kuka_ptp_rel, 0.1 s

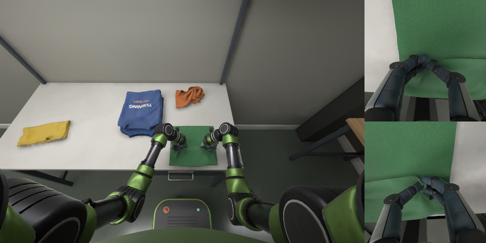R joints 2 1 89 40 -91 89, 467 -164 821, 0 0 -100, 0 -100 0, 0, tips 0 -12 144, 12 1 146, -12 2 145. L joints -18 4 85 39 -78 104, 469 22 822, 0 0 -100, -1 -100 0, 0, tips 0 9 143, 12 -3 145, -12 -6 145. Torso joints 713. Base. Head 0 57. Camera 100 0 1705, 54 0 -84, 0 -100 0

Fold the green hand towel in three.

R: GRIP(17.9)
R: SET_thumb({thumb_x 0.0, thumb_y -18.1, thumb_z 5.0})
R: SET_index({index_x 0.0, index_y 16.7, index_z 3.5})
R: SET_middle({middle_x 0.0, middle_y 17.1, middle_z 3.0})
L: GRIP(18.7)
L: SET_thumb({thumb_x 0.0, thumb_y 18.5, thumb_z 4.9})
L: SET_index({index_x 0.0, index_y -16.3, index_z 3.4})
L: SET_middle({middle_x 0.0, middle_y -16.7, middle_z 3.0})
